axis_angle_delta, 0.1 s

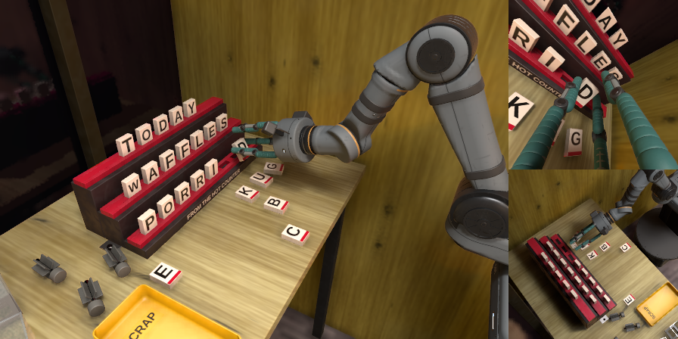R 761 -63 110, 94 -12 -32, 33 2 94, 43. Base. Camera 323 637 571, 41 -72 -55, -87 -50 0

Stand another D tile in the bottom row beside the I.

position: 2.6 1.7 -0.5; rotation: 0.09 -0.94 0.32 9.5; gripper: 4.1
base: 0.0 0.0 0.0
